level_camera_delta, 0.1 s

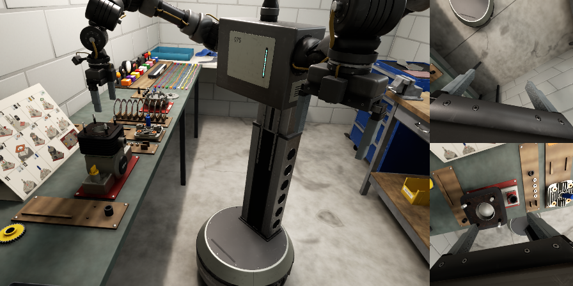R -359 339 868, 1 100 0, 7 0 100, 106. L 214 216 424, 0 100 0, 65 0 -76, 110. Base. Camera 1442, 2 49 87, 100 -5 0

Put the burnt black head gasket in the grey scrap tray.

R490509458499500501500 L500500500 B500500500
